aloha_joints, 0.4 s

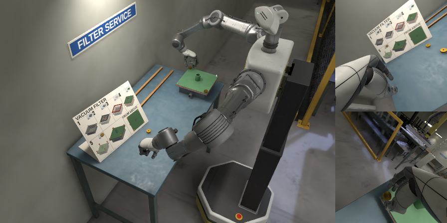R joints 81 46 -125 47 -61 87 -20, 615 -422 116, 1 1 -100, -89 -45 -1, 36, tips 14 24 134, 26 77 135, 6 76 135, -11 44 71. L joints 36 109 -92 123 -14 -18 113, 422 504 173, 0 0 -100, -100 0 0, 9, tips 16 -33 134, 16 -69 135, 7 -47 80, -11 -44 71. Torso joints 854. Base. Camera -51 1210 1250, 34 -65 -68, -88 -47 0
[0.621, 1.896, -1.597, 2.142, -0.239, -0.309, 1.964, 0.09, 0.016, -0.033, 0.134, 0.016, -0.069, 0.135, 0.007, -0.047, 0.080, -0.011, -0.044, 0.071, 1.406, 0.803, -2.179, 0.827, -1.059, 1.524, -0.347, 0.35, 0.014, 0.024, 0.134, 0.026, 0.077, 0.135, 0.006, 0.076, 0.135, -0.011, 0.044, 0.071, 0.854, 0.000, 0.000, 0.000]

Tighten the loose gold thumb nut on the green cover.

[0.620, 1.893, -1.597, 2.140, -0.241, -0.311, 1.965, 0.09, 0.015, -0.033, 0.134, 0.016, -0.069, 0.135, 0.007, -0.048, 0.080, -0.011, -0.044, 0.071, 1.441, 0.812, -2.185, 1.000, -1.302, 1.388, -0.512, 0.30, 0.015, 0.028, 0.134, 0.026, 0.074, 0.135, 0.006, 0.073, 0.135, -0.011, 0.043, 0.071, 0.855, 0.000, 0.000, 0.000]
